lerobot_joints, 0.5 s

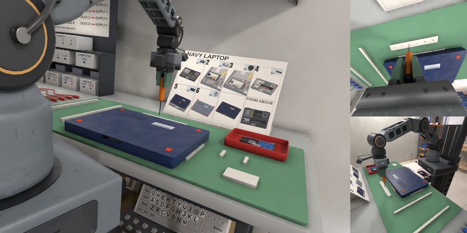R joints -21 54 55 0 71 -169, 624 217 145, 0 0 -100, 17 -99 0, 18. Torso joints 540. Base. Camera -10 -317 257, 78 57 -27, 61 -78 12
{"j1.pos": -21.0, "j2.pos": 53.9, "j3.pos": 55.2, "j4.pos": 0.2, "j5.pos": 70.8, "j6.pos": -168.7, "grip.pos": 19, "t1.pos": 539.9, "forward.pos": 0.0, "left.pos": 0.0, "turn_left.pos": 0.0}

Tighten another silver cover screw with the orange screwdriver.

{"j1.pos": -21.0, "j2.pos": 54.4, "j3.pos": 55.9, "j4.pos": 0.2, "j5.pos": 69.7, "j6.pos": -168.7, "grip.pos": 10, "t1.pos": 539.9, "forward.pos": 0.0, "left.pos": 0.0, "turn_left.pos": 0.0}
